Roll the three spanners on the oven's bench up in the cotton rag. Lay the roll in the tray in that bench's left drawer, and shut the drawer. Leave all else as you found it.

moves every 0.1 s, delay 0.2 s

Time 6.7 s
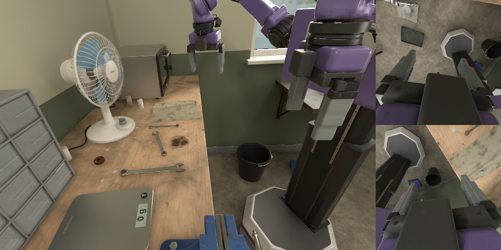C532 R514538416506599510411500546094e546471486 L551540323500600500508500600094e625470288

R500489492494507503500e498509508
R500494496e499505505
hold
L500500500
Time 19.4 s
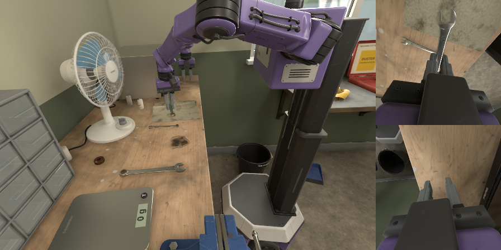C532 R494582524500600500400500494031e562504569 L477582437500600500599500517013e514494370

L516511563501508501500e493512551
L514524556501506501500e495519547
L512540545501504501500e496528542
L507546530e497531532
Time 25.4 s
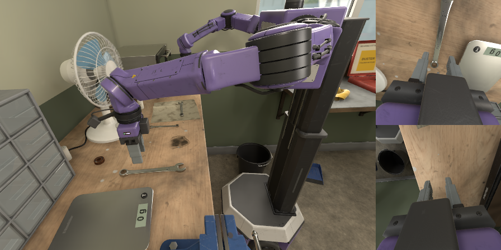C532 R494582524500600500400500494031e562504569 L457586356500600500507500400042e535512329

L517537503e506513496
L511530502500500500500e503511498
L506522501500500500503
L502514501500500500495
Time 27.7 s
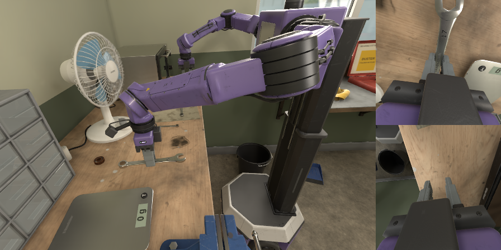C532 R494582524500600500400500494031e562504569 L464591363499600500513500401017e537513327

L509483547500479499500
L509493551500477499500
L509497554500477500500
L510499556500477500500
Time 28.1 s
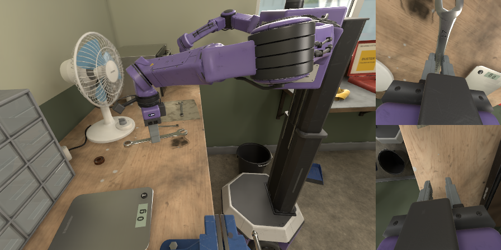C532 R494582524500600500400500494031e562504569 L467583379500600500536500407017e533509330

L510499556501478500500e479493523
L510499556501477500500e479493525
L510499555501477500500e480493526
L511499555500477500500e478491532
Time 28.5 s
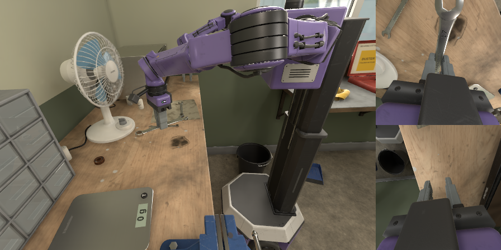C532 R494582524500600500400500494031e562504569 L471582398500600500560500420017e526506338

L511499555500477500500e479491534
L510499555500477500500e480490537
L510499555501477500500e481492539
L510499555501477500500e483492541
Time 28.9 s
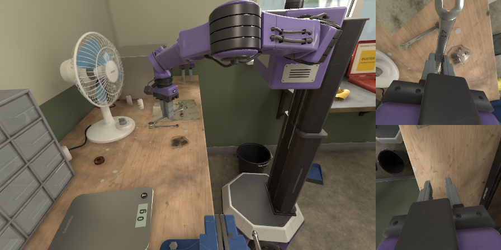C532 R494582524500600500400500494031e562504569 L475582418500600500580500441017e519502351

L510499555501477500500e485492543
L510500555500478500500e487493545
L510499555500477500500e489494547
L510500555500477500500
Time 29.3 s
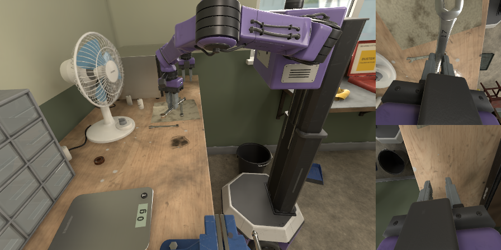C532 R494582524500600500400500494031e562504569 L480582440500600500595500469017e513500366

L510502552501478500500
L509507549501479501500
L508518543501482501500e497510541
L507535538500486500500e497523540
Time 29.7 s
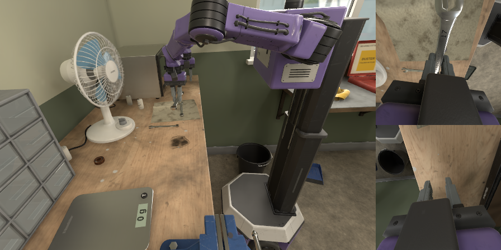C532 R494582524500600500400500494031e562504569 L483583456500600500600500492017e511498383

L505543528500492500500
L502538516501496500500
L500526506501499501500
L500515500
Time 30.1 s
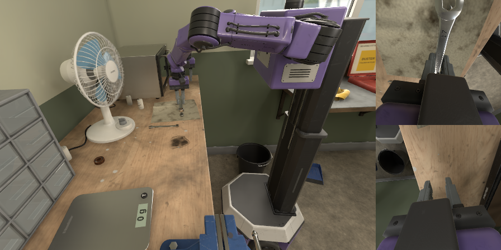C532 R494583524500600500400500494031e562504569 L485596467501600499600499505017e511506396

L501508498
hold
hold
hold
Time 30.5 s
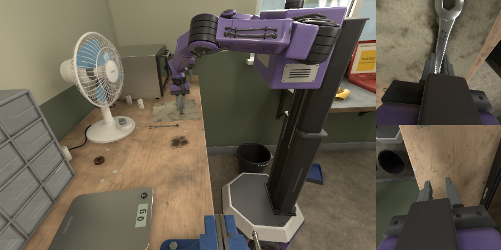C532 R494582524500600500400500494031e562504569 L485600467500600500600500505017e511508396

hold
hold
L500500500501500500514
L500500500501500500511
hold
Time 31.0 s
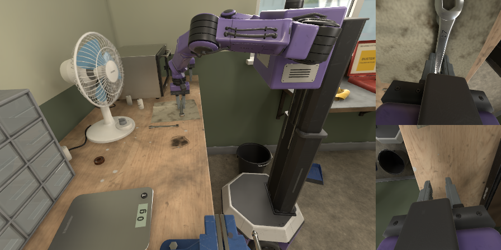C532 R494582524500600500400500494031e562504569 L485600467500600500600500505017e511508396

L500500500500500500500
hold
hold
L499491498500498500504
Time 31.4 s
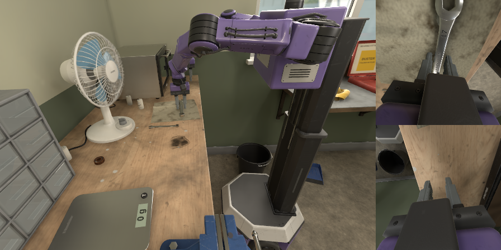C532 R494582524500600500400500494031e562504569 L485600467500600500600500505028e511508396

L498474495500496500500
L495460487500492500510e502474482
L491456477500486500500e503471475
L489463472500482500500e503476474
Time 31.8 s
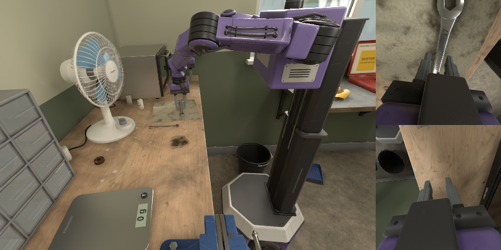C532 R494583524500600500400500494031e562504569 L485595466500600500600500508043e511503394

L490477475500479500500
L492489480500478499500
L493495483500478499500
L493497484499478499500
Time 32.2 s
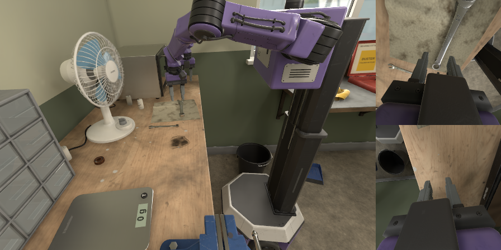C532 R495582524500600500400500494031e562504569 L481584458499600501595500530042e512496386

L493498482499478500500
L493499481500478500500e502494490
L492499479500478500500e502495488
L491499479500479500500e502496488
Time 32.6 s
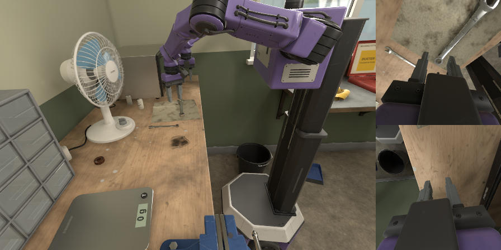C532 R494582524500600500400500494031e562504569 L478583452500600500584500554042e513492383

L491500479500479500500
L492500480500478500500
L492500480500478500500
L492500480500478500500
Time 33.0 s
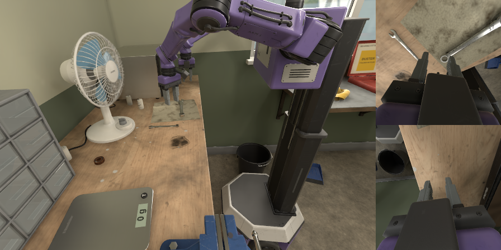C532 R494582524500600500400500494031e562504569 L475582445500600500567500575042e514491379

L491500479500478500500
L491500480500478500500e502497491
L492501481500479500500
L493502483500479500500
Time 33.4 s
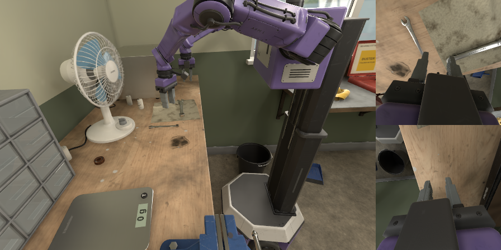C532 R494582524500600500400500494031e562504569 L472582438500600500544500590042e515488376

L494503484500478500500
L493508482500479500500
L491516477500481500500
L491519478500485500500
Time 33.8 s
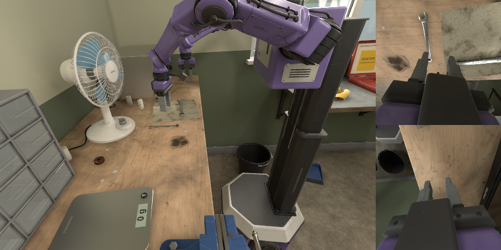C532 R494582524500600500400500494031e562504569 L469583432500600500519500598042e516487374

L494513486
L497505494
hold
hold
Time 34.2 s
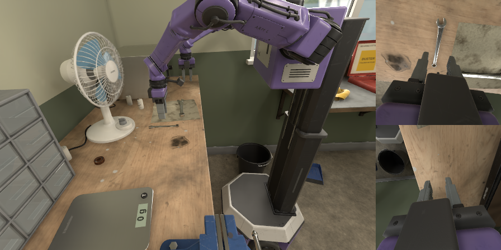C532 R494582524500600500400500494031e562504569 L466589425500600501502499600042e515489373

hold
hold
L501518499500501500497e496511501
L501535499e492521504
